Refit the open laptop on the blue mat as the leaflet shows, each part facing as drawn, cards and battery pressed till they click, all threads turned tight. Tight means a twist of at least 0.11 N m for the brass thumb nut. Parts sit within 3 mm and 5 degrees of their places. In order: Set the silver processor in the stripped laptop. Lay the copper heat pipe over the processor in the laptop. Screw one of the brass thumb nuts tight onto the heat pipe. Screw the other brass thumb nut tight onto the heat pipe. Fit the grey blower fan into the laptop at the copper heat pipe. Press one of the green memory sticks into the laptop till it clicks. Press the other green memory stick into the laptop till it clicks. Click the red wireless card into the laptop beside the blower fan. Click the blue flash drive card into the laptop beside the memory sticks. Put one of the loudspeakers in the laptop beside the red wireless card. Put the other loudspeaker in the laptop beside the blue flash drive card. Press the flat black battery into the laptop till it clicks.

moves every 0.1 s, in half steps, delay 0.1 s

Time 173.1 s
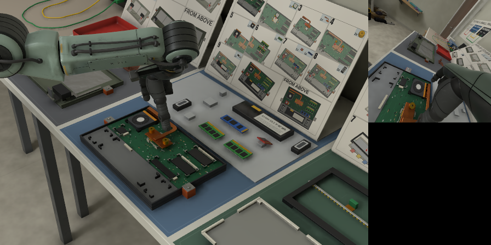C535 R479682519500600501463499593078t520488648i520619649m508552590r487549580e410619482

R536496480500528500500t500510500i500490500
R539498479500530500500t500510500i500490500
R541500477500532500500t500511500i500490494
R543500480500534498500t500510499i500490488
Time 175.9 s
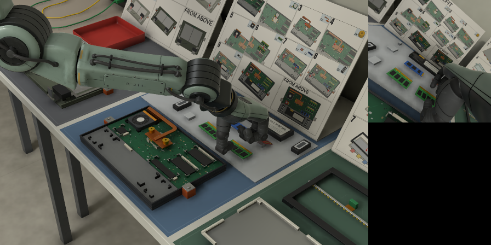C535 R526693495500600500579500561020t522529628i523584630m508552589r487549580e422612475

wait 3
R498506500
R496512499
R496514499
R498514500500502502500
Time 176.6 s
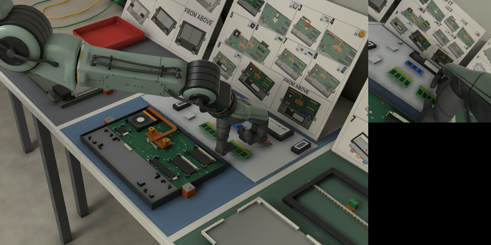C535 R526694495500600500579500561020t522529628i523584630m508552589r487549580e423612475

R500510500
R500506500
hold
R500502500
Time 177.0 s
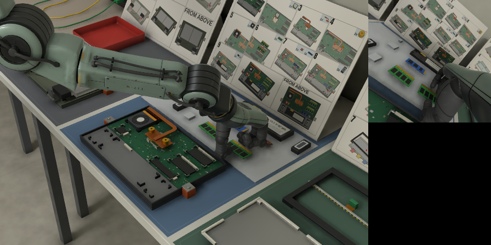C535 R526696495499600500580501561020t522529628i523584630m508552589r487549580e423612475

hold
Rt500503500i500497500
Rt500505500i500495500
hold
R500500500500500498500i500495500
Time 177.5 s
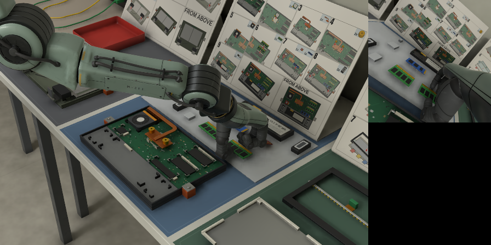C535 R526696495499600500580501561015t522532628i523581631m508552589r487549580e424612475

Ri500495500
Rt500501500i500495500
Rt500498500i500499499r500500499
Rt501501499i501498498m500500498r500500498
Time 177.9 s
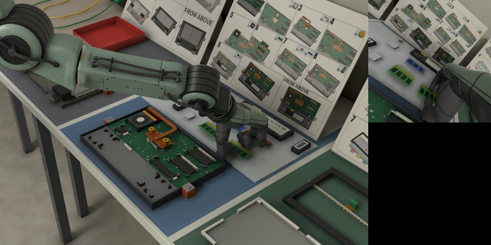C535 R526696495500600500580500561012t522533629i523577631m508552589r487549580e423612475

Rt501504498i501496497m500500496r500500496
Ri501496498
Rt500505498i501494498m500500496r500500496
Ri501493498m500500496r500500497
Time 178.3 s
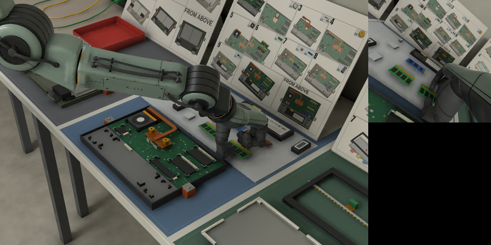C535 R526696495500600500580500561012t523534629i524577630m508552585r487549576e423612475

Rm500500496r500500497
Rm500500496r500501497
hold
R496492499m500500497r500501497
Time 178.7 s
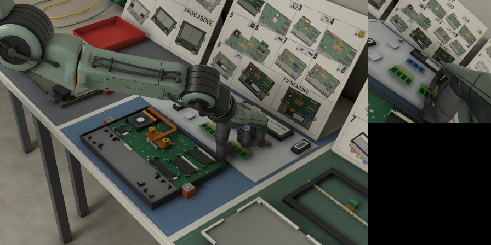C535 R526696495500600500580500561012t522534629i524577631m508553580r487549572e423612475

R491478496m500501497r500501497
R473472491
R450478482m500501498r500501498
R431488477
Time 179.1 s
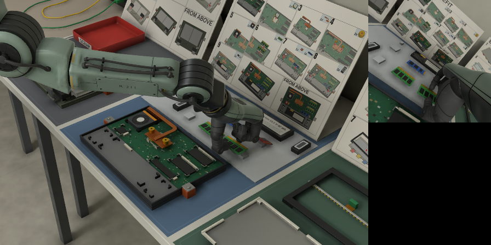C535 R522692493500600500580500561012t522534629i524577631m508554577r487550569e418615475

R428496474
R435504476
R450508482500498502500
R469508490
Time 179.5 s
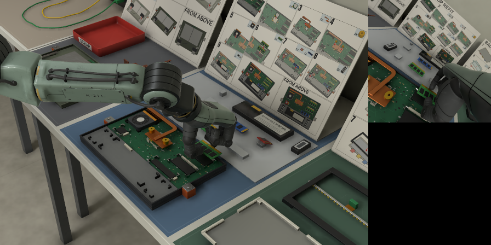C535 R507691488501600500580500561013t522534629i524577631m508554576r487551568e402623474

R487506495
hold
hold
hold
hold
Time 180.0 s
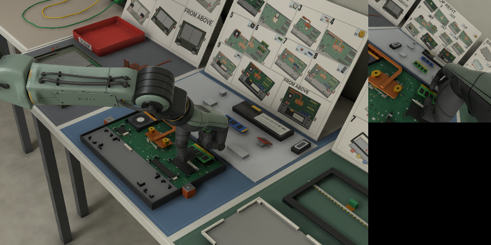C535 R504692487500600500579500561013t522534629i524577631m508554576r487551568e399624473

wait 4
R500500500500502500500
R502504500500504500500
R502508500
R500508500
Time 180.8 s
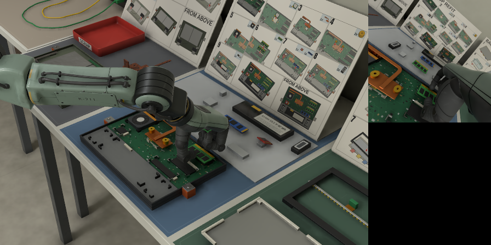C535 R504693487500600500580501560013t522534629i524577631m508554576r487551568e399624474

R500506500
R500504500t500504498i501495498
R500502500t500501499i500498499
Rt500499500i500501500
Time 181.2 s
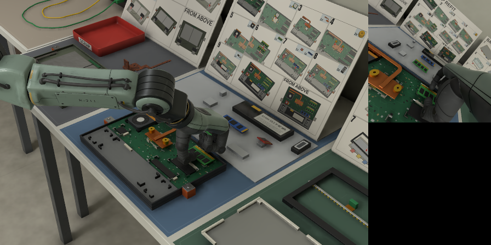C535 R505694487500600500580500560013t522534629i524577631m508554576r487551568e399624474

hold
Rt500498500i500501500
Ri500502500
Rt500497500i499504500
Ri499505500
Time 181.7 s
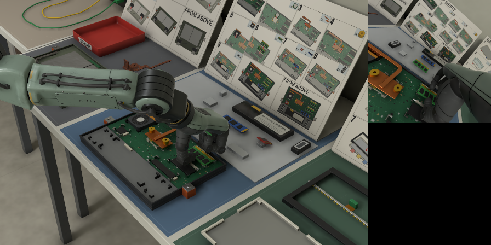C535 R505694487500600500580500560015t522532629i524578630m508554576r487551568e399624474

Ri499505500
hold
R500498500i500502501
R500494500
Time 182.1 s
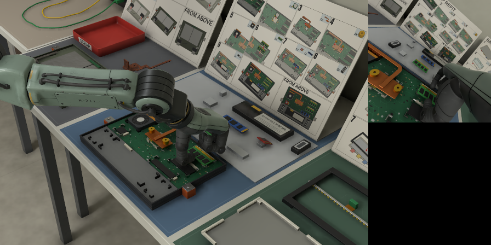C535 R504694487500600500580500560020t522530629i523583630m508554576r487551568e399624473

R500490500m500499502r500499502
R500492500i500499500m500499507r500498506
Rm500498509r500497508
Rm500499508r500499507
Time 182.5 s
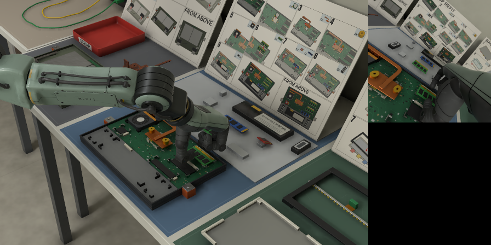C535 R504692487500600500580501560020t522529629i523584631m508553581r487549572e398624474

Rt500502500i500498500m500500507r500500506
Rt500505500i500494500
hold
Ri501494500
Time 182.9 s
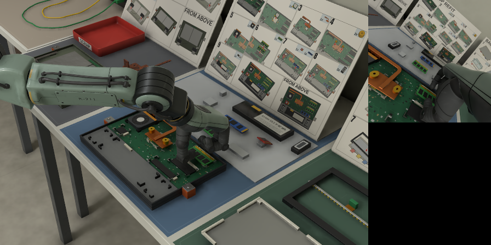C535 R505692487500600500580501560013t522533629i523578631m508552589r487549579e399624474

Rt500502500i501495500
hold
Rt500502500
Rt500503500
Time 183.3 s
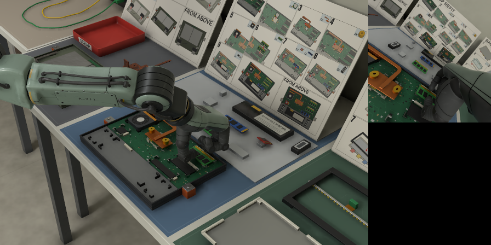C535 R505692487500600500580500560009t522535629i524574631m508552589r487549579e399624474

Rt500503500
Rt500500499i500498499
Ri500500499
Ri500500499
Rt500502500i500501500
hold
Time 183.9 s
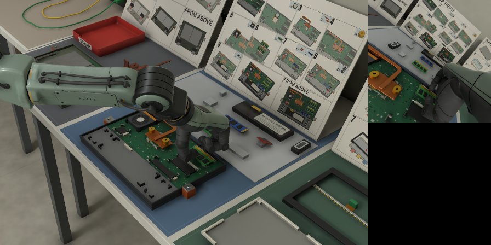C535 R505692487500600500580500560007t522537628i524573630m508552589r487549579e399624474

hold
R500504500
R500508500
R500510500
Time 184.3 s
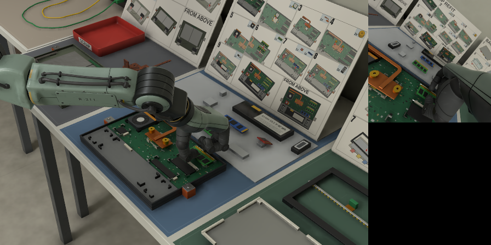C535 R505693487500600500580500560005t523539628i524574630m508552589r487549579e399624474

R500512500
R498516500
R498520500t500499501
R498522500t500501500i500498500m500500499r500500499
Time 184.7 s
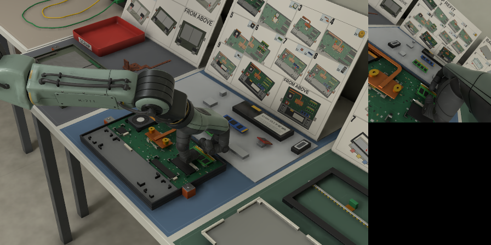C535 R505694487500600500580500560004t522539627i524574629m508552589r487549579e399624473

R498524500t500504500i500496500m500500496r500500496
R498524500t500505500i500495499
R496522499500500502500i500497500m500500496r500500496
Rm500500496r500500497
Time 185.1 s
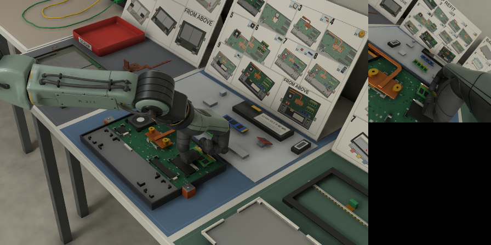C535 R505695487501600500580500560001t523541626i525570628m508552585r487549576e399624473

Rt500502501m500500496r500500497
Rt500501502i500500502m500500496r500501497
Rt500500502i500501502m500500496r500501497
Ri499502502m500501498r500501498
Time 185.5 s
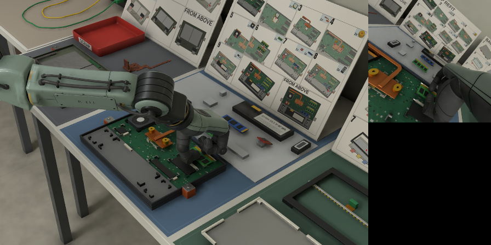C535 R505695487501600500581499559000t522541626i525569628m508552580r487549572e399624473

Rt500499502i499503502m500501501r500501500
Rm500500503r500500502
R498518502r500499503
R499498506t500496503i499505503m500500503r500499504
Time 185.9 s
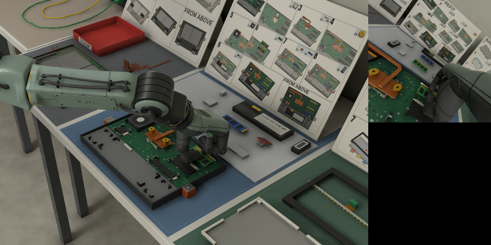C535 R505695487501600500580499559001t522542626i525569628m508553581r487550572e399624473

R501474514t500493504i498510503r500499505
R514466545t500489502i498512501m500500503r500499506
R522474575t500490502i499509500m500500506
R526490588500498500500t500494501m500500506
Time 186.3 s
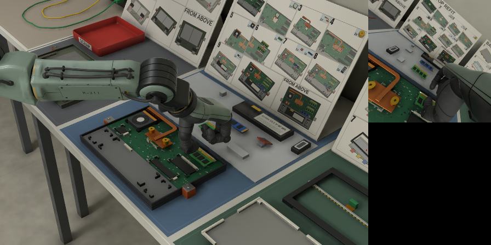C535 R507690494500600500580500560015t522532629i523581630m508553584r487548578e399624475

R526502588t500498499
R522514567
R513522541t500500499
R505516519
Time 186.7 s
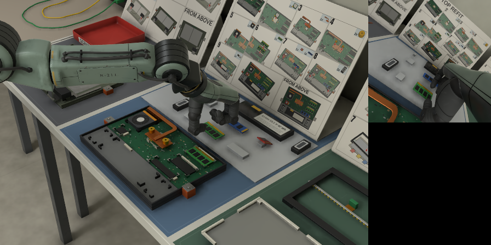C535 R512691511499600499580501560020t522529628i523584631m508553590r487548580e405622480

hold
hold
R500500500
hold
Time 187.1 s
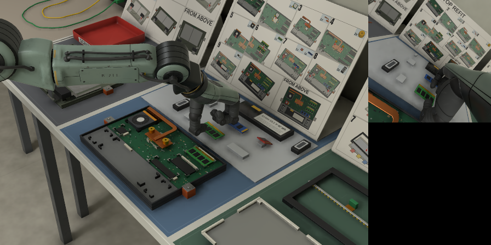C535 R512692512500600500580500560020t522529628i523584631m508553590r487548580e407621481

R500500500
hold
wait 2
R499506504500504500500
R498512510500508498500
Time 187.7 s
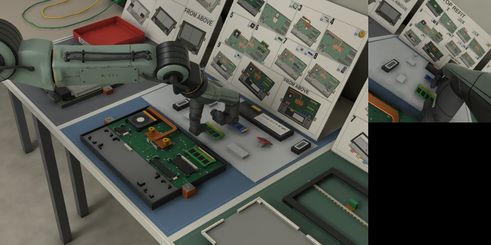C535 R512693512500600500580500560020t522529628i523584631m508553590r487548580e406621481

R497516507
R498514502500502500500
R500510500
R500508500
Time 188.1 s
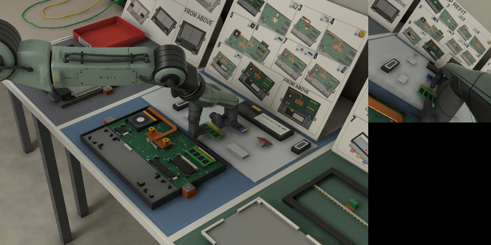C535 R511696513500600500582500557020t522529628i523584631m508553590r487548580e406621482

hold
hold
hold
Rt500503500i500496500
Rt500505500i500495500
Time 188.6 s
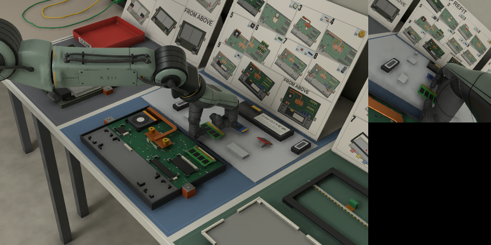C535 R512696513500600500582500557020t522529628i523584631m508553590r487548580e406621482

Ri501495500
Ri501495500
Ri501495500
Rt500497500i500499500
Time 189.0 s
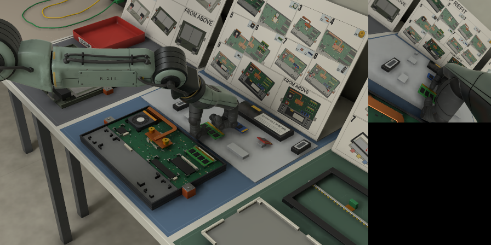C535 R511696513500600500582500557012t522534629i524578631m508553590r487548580e406621482

Rt500500499i500498498m500500499r500500499
Rt500503499i500497498m500499496r500500497
Rt501507498i501494498r500500496
Rt501506498m500500496r500500496
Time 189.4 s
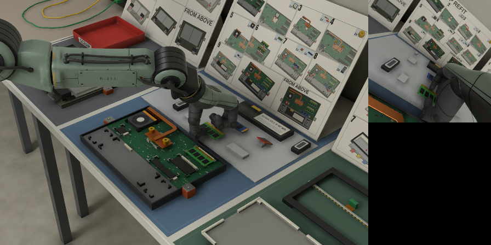C535 R511696513500600500582500557012t522533629i523577630m508552587r487548577e406621482

Rm500500496r500500497
Rt500505498i501493497m500500496r500500497
Rm500500496r500500497
Rm500500496r500501497
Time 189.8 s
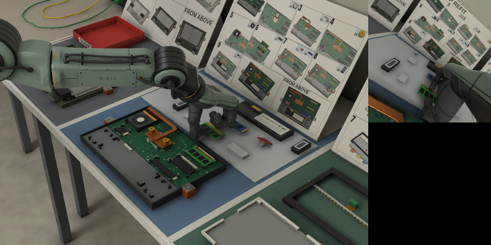C535 R511696513500600500582500557012t522534629i524577631m508552582r487548573e406621482

Rm500500496r500501497
R499492496
R494478489m500501498r500501498
R485470471
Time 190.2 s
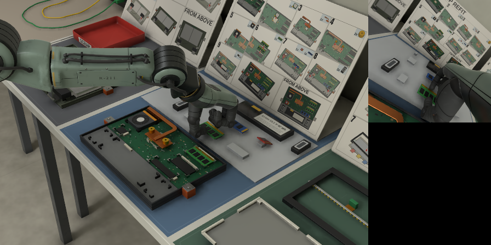C535 R511695513500600500582500557012t522533629i523577631m508552577r487549570e405621482

R472476444500498500500
R462486424500496500500m500501499r500502499
R457496415500494500500
R457500415
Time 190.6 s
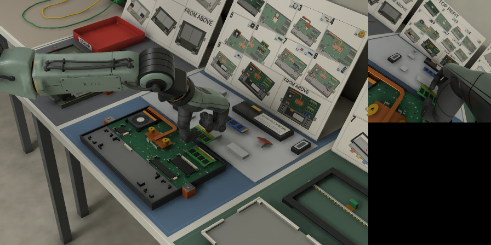C535 R505690500501600500581499559013t522533629i523577631m508554576r487551568e398624478

R459504417500496502500
R465506428
R474508444498498502500
R482508466498498502500
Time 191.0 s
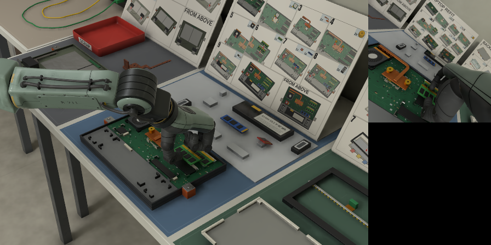C535 R496691483501600500579499561013t522533629i523577631m508554576r487552568e391627473

R492506486
hold
hold
hold
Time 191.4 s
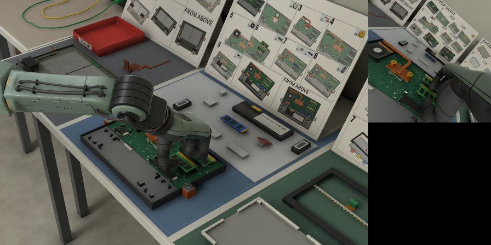C535 R495692480501600500579500561013t522533629i523577631m508554576r487552568e389627472

hold
hold
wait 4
R500504500
R500508500
